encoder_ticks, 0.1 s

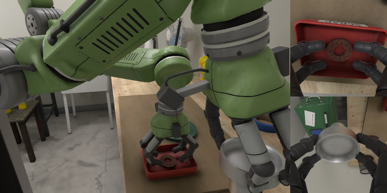R joints 27 -9 76 57 136 136 17, 532 -394 1102, 32 -2 -95, 5 100 0, 59, tips 18 -40 146, 18 36 146, -18 37 146, -18 -40 146. L joints -44 32 26 35 143 113 13, 484 -192 923, 0 0 -100, 100 10 0, 41, tips 19 30 130, 18 -28 130, -18 -28 131, -18 33 131. Torso joints 812. Base. Camera 364 -567 1274, 15 91 -39, 99 -16 0
2358,1947,2915,2697,3600,3600,2247,59,18,-40,146,18,36,146,-18,37,146,-18,-40,146,1547,2413,2343,2443,3675,3334,2190,41,19,30,130,18,-28,130,-18,-28,131,-18,33,131,812,0,0,2048

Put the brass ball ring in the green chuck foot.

2358,1945,2917,2698,3599,3602,2246,45,18,-22,143,22,13,141,-14,12,140,-14,-15,141,1550,2386,2412,2456,3629,3417,2142,42,19,30,130,18,-28,130,-18,-28,131,-18,30,131,812,0,0,2048
